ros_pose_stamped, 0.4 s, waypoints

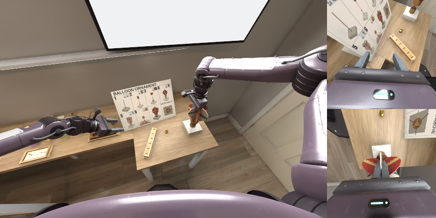R 549 -212 221, 0 0 -100, 97 24 0, 2. L 490 248 177, 41 -59 -69, -82 -57 0, 68. Base. Camera 133 -3 732, 65 -3 -76, -5 -100 0
right_pose: {position: {x: 0.5486, y: -0.2122, z: 0.2214}, orientation: {x: 0.618, y: 0.787, z: 0.000, w: 0.001}}
right_gripper: {position: 0.0018}
left_pose: {position: {x: 0.4905, y: 0.2478, z: 0.1770}, orientation: {x: 0.815, y: -0.424, z: 0.349, w: 0.183}}
left_gripper: {position: 0.0682}
base: {forward: 0.0000, left: 0.0000, turn_left: 0.000}

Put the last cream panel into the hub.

right_pose: {position: {x: 0.5488, y: -0.2122, z: 0.2075}, orientation: {x: 0.614, y: 0.789, z: 0.000, w: 0.002}}
right_gripper: {position: 0.0168}
left_pose: {position: {x: 0.4904, y: 0.2473, z: 0.1772}, orientation: {x: 0.818, y: -0.422, z: 0.347, w: 0.179}}
base: {forward: 0.0001, left: 0.0002, turn_left: 0.000}
